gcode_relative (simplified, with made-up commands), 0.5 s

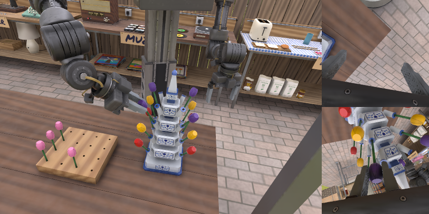R 574 -258 329, -8 77 -63, -97 9 23, 26. L 440 125 222, 0 0 -100, 0 100 0, 110. Camera 1062 -361 691, -76 26 -59, 27 96 7

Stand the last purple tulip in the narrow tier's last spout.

T1 G91 G1 X-4.2 Y10.4 Z-21.5 A0.0 B0.0 C0.0 S42.6
